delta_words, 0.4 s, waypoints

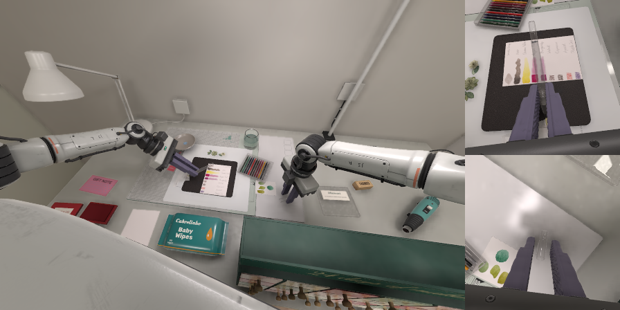R 206 580 303, 0 100 0, 30 0 -95, 25. L -154 563 405, 67 74 -6, -9 0 -100, 11. Base. Head 21 49. Camera 612, 0 75 66, 100 0 0

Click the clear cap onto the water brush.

R down 14 tipaway 0 close 7 L left 5 up 9 near 3 tipaway 0 close 4 B500500500 E500500
